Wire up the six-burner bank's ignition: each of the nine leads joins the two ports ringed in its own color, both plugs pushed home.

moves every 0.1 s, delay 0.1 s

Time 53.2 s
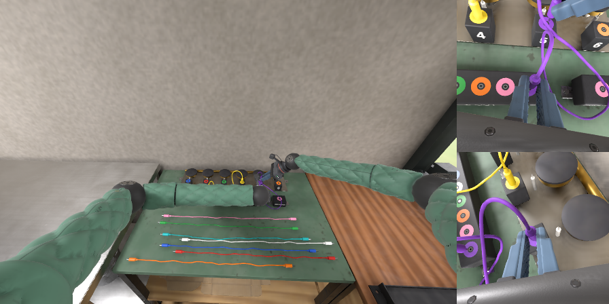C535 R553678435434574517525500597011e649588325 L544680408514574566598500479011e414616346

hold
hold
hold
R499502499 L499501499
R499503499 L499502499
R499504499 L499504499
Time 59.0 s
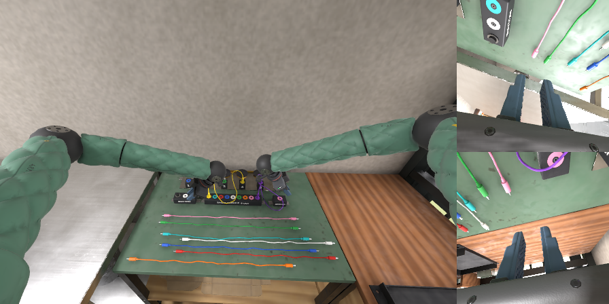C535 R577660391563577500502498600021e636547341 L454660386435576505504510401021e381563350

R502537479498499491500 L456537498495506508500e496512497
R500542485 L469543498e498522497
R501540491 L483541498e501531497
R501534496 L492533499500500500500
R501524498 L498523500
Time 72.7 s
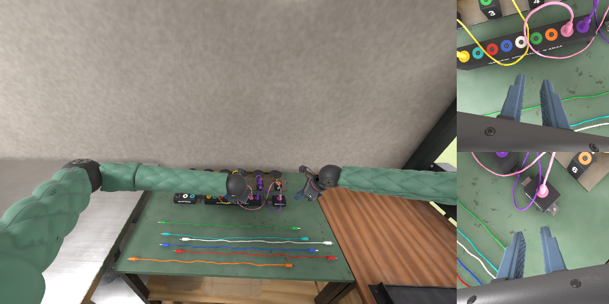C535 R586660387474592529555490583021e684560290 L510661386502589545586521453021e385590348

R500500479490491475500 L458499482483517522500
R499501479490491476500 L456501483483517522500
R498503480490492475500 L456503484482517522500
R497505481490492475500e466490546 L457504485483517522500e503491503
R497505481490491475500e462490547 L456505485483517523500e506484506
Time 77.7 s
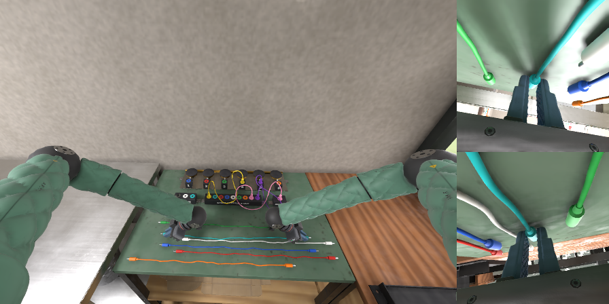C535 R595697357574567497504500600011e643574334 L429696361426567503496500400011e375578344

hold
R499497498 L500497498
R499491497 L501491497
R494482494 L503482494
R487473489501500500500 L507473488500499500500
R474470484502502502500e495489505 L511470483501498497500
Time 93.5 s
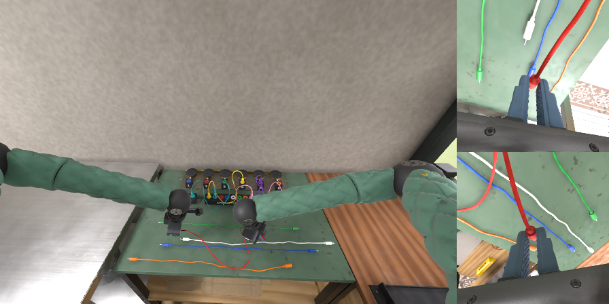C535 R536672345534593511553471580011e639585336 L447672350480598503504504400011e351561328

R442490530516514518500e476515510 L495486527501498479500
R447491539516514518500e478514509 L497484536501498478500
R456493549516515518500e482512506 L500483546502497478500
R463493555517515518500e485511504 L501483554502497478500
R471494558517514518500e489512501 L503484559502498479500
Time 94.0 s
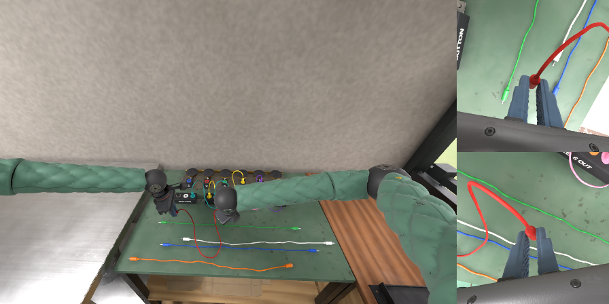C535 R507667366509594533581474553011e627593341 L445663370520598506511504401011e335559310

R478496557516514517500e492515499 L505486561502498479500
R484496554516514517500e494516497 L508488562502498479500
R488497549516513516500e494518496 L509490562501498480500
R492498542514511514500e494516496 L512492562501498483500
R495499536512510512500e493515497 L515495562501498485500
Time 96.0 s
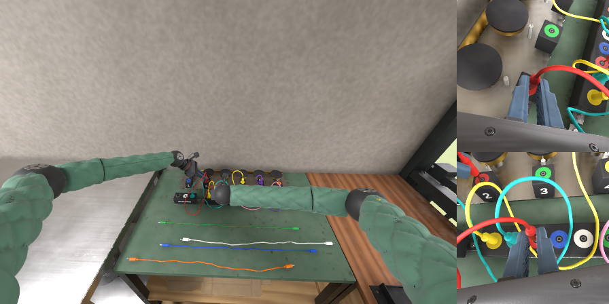C535 R494680409491574567599499514011e617613335 L470678438566574512517500401011e366588335

L501500499
R501500499
hold
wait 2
R502500498 L501499499
L502499499
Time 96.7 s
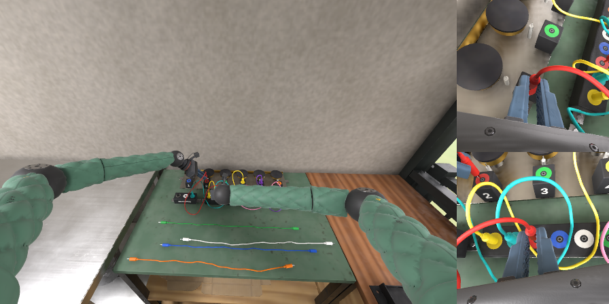C535 R494680409491574567599499514011e617614336 L470678438566574512517500401011e366588335

R502501499
hold
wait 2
R500501498 L501501499
R500502498 L501502499
R500504498 L501503499
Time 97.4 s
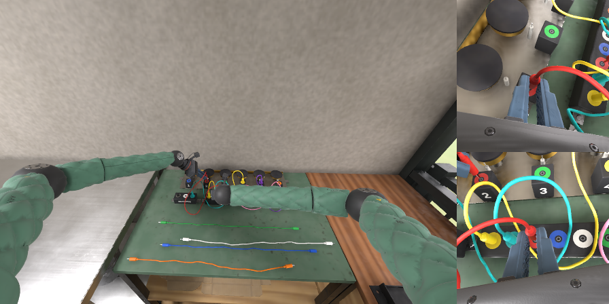C535 R494680409491574567599499514011e617614335 L471678438566574512517500401011e366588335

R501505499e495499502 L500505499
R501506499e495499502 L501506499
R501506499 L501506499
R501505498
hold
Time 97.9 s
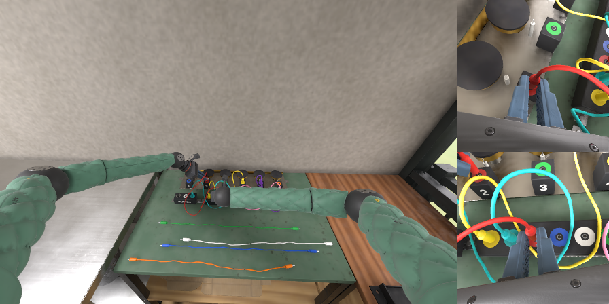C535 R494683409491573567599499514011e617615335 L470681438566574512517501401011e367590335

hold
R501507499 L501507498
R501512499 L501511498
R501514499 L501513498
R501515499 L501515498
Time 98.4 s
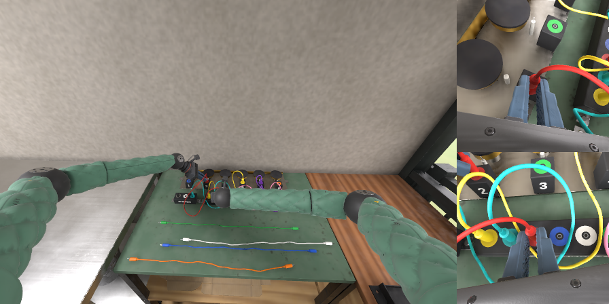C535 R494684410491573568599499514011e616616335 L470682439567574512517501401011e368592335

L501514498499500501500
L501510498
R501504499497500500500 L501504498e507498506
R501498499 L501498498
R501496499 L501496498
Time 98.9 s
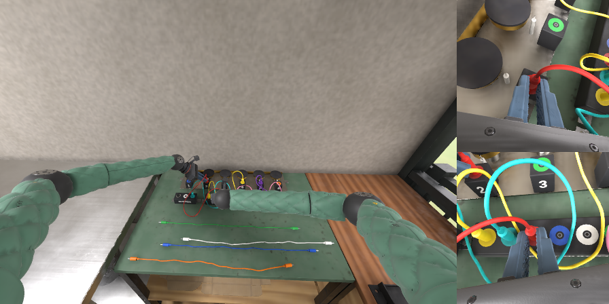C535 R494686411491572569599499514011e616617336 L470683440567573512517501401011e368593337

Re498495504 L501497498
R501498498 L501498498
R501500498 L501500498
L501501498
hold
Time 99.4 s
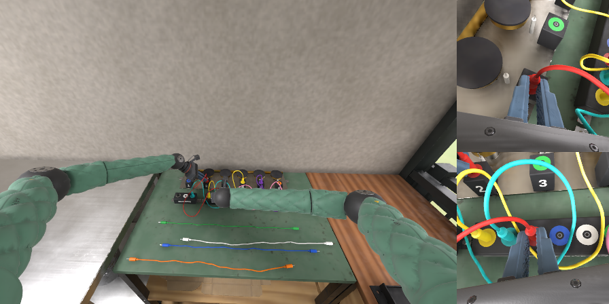C535 R494685409491574567599500514011e616615334 L470682438567574511517500401011e368591335

hold
R500501499500500500510 L501501498500500500510
hold
hold
hold
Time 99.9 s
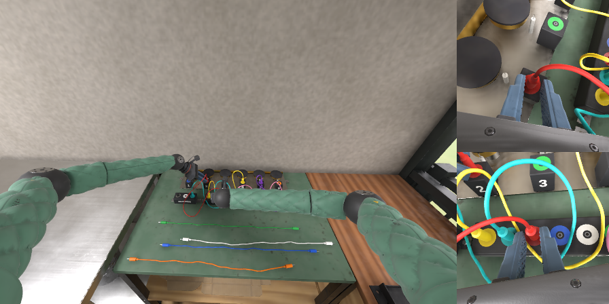C535 R494685409491574567599499514019e616616335 L470683438567574512517500401021e368591335

R502497496 L498496499
R503491491 L494491498
R505481483e507491501 L486481495500500501500
R507468474e513486501 L477469491
R514460467499499499500e520481500 L474462484500500502500e479475491
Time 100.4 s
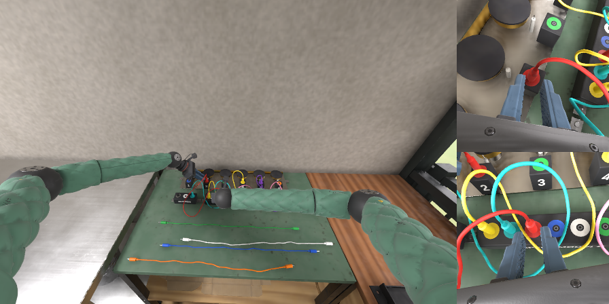C535 R495679404491574567599500514021e619614334 L466677436566574512517500402021e364589333

R524461463496496495500e527474499 L475463475499501506500
R533466463491492490500e530465500 L478468468499502512500
R539476465486487485500e528460501 L483478463498502519500
R543485469482484481500e524457503 L488487461498503524500
R542493473481483480500e516460504 L491494462498503526500
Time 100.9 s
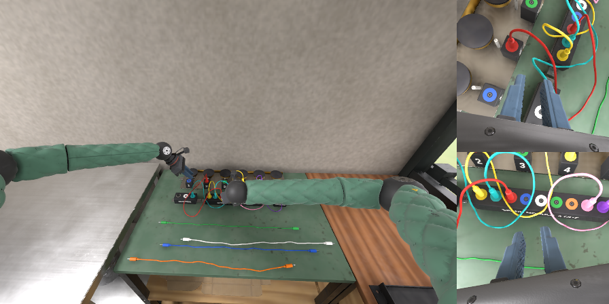C535 R511661386495584554595486530021e635599334 L454660422549587510515502401021e351567327

R543497474480482479500e513464503 L491498461498503527500
R541499474481483480500e509468503 L492500461498503526500
R541500474481483479500 L493501460498503526500
R542501475481483479500 L494502460498503526500
R543503475481483479500 L495504459498503527500
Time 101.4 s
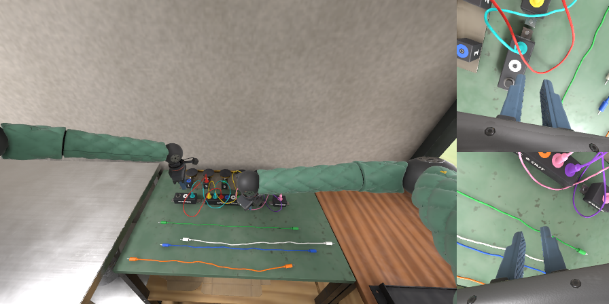C535 R533660372518595524569470566021e643580334 L448660401504600505508505400021e353548331

R543505476481483480500 L496505460498502527500
R543506477481483479500e497484505 L496506459497502527500e531504523
R543507477481483479500e494485507 L496506460497503526500e529514522
R542507477481482478500 L496508459498503526500e531523522
R540508478481483479500e488482511 L497509460499503526500e535521524
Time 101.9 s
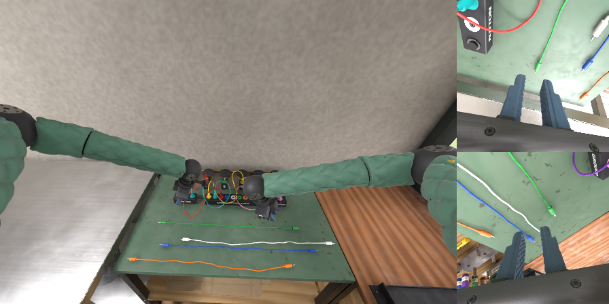C535 R556662359549587503533478592021e644571335 L445662379457590502501503400021e365546341

R543512476482484480500e489478511 L497512457498503525500e540517525
R549516475485486482500e496487504 L496515453498502522500e539517524
R549523473489490487500e507500495 L497522451499501516500e532522517
R544530475494495493500e514509489 L498529457500501509500
R533534481497498497500e511514490 L498534467
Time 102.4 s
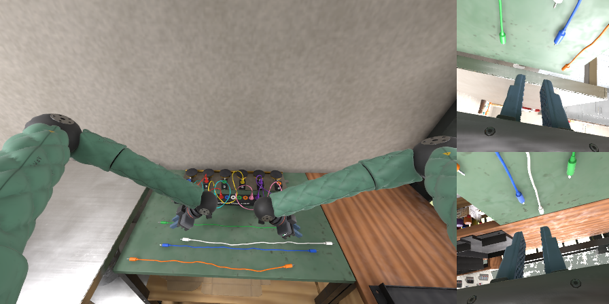C535 R580671346573568498505498600021e644565336 L443671355427568503496501400021e383556351

R518534489e505518494 L498535481
R507530496500500500500e502522495 L498531492
R501524499e499520497 L498525498
R499515500 L499516500
R499509499 L500509499
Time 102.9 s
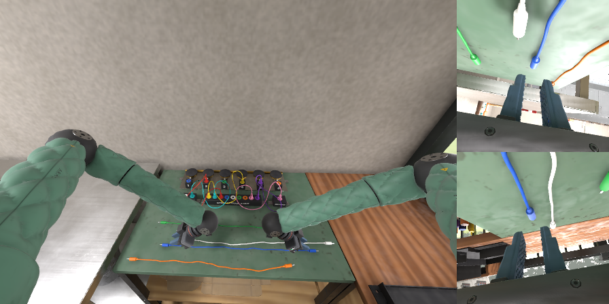C535 R588687343574567497504500600021e647575331 L442687348426567503496500400021e387569352

R499504498 L500504498
R499501498
L500501499
hold
hold
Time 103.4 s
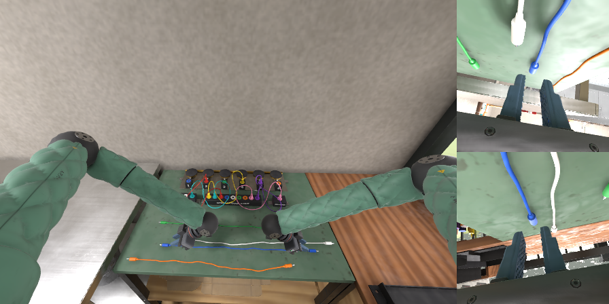C535 R588688343574567497504500600021e647577332 L442688348426567503496500400021e388570353

hold
L499501499
R498500500 L498501499
L497501499
L498501500
hold
L500501499
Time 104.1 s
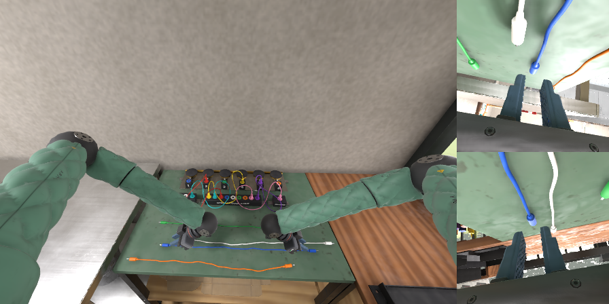C535 R587688343574567497504500600021e646577332 L442688348426567503496500400021e387570352

hold
R502501498 L497501499
R506502498 L494502499
R511505498 L488504498500499500500
R516508498 L483507498500498500500
R517512498 L482512499
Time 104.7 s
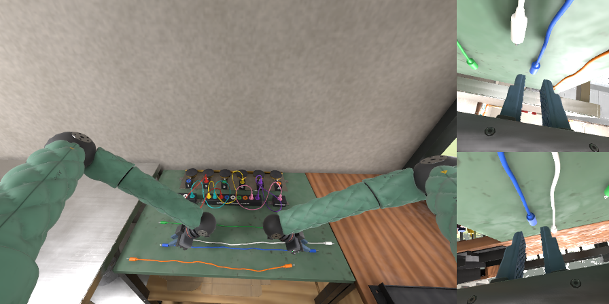C535 R590689343574567497504500600021e648577330 L439689348426567503497500400021e385570351

R516515498 L484515499
R511514498 L488514499
R505511499 L493511500
R502507499 L497507499
R501504499 L498505499
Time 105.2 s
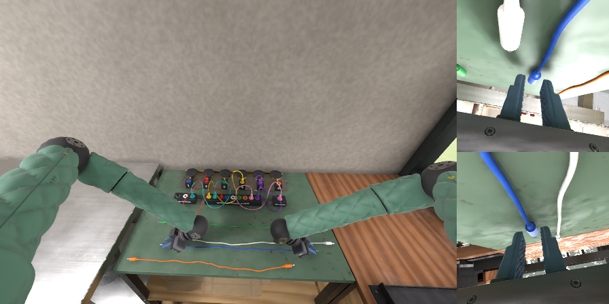C535 R597696342574567497504500600021e651579327 L432696349426567502498500400021e381573349

hold
hold
R499500499
hold
R499500499500500500479 L500500499500499500479
hold
